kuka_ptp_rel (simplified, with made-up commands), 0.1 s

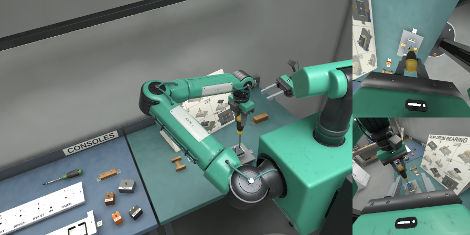R joints 56 68 -55 127 -55 35 -37, 485 -133 300, 19 94 -28, 96 -23 -13, 55. L joints 112 22 -105 114 -72 77 7, 454 20 238, -3 1 -100, -99 -17 3, 29. Torso joints 680. Base. Camera -304 523 1074, 73 -21 -66, -37 -92 -12

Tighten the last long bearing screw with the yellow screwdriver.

L: PTP_REL {A1 -0.32, A2 0.13, A3 -0.13, A4 -0.26, A5 0.18, A6 -0.05, A7 0.67}
L: GRIP(0.0)
